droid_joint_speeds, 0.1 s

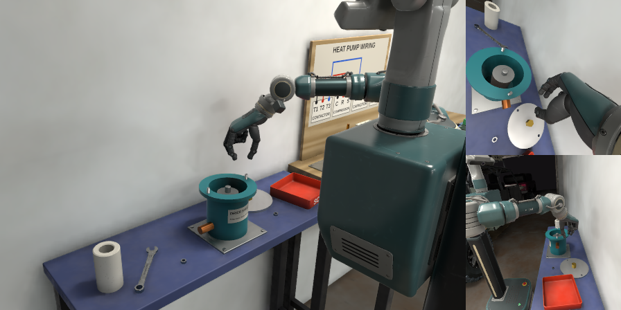R joints 103 60 -103 101 100 -50 -8, 562 -178 965, 0 0 -100, 69 73 0, 29, tips 15 26 124, 23 70 125, 6 70 125, -10 40 66, -21 39 59. Torso joints 642. Camera -198 606 1407, 66 -65 -38, -69 -72 2

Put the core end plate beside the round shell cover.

[0.19, -0.18, -0.07, 0.58, -0.83, -0.08, 1.60, 0.79, 0.005, 0.091, -0.025, -0.004, -0.042, -0.008, 0.000, -0.043, -0.013, 0.000, -0.004, -0.012, 0.000, 0.000, 0.000, 0.001]
